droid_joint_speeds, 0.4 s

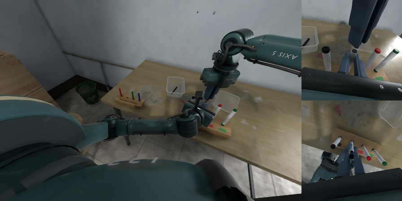R joints 102 13 -101 76 -76 86 -153, 512 -29 176, -1 0 -100, 56 -83 0, 12. L joints 35 15 -64 111 -19 -71 59, 514 -29 114, 91 -23 -34, -25 -97 -1, 13. Torso joints 286. Base. Camera 101 36 495, 62 31 -72, 45 -89 0

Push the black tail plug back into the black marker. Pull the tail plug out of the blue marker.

[0.02, 0.00, 0.02, -0.01, 0.02, 0.03, -0.01, 1.00, 0.00, 0.00, 0.00, 0.00, 0.00, 0.00, 0.00, 1.00, 0.000, 0.000, 0.000, 0.000]
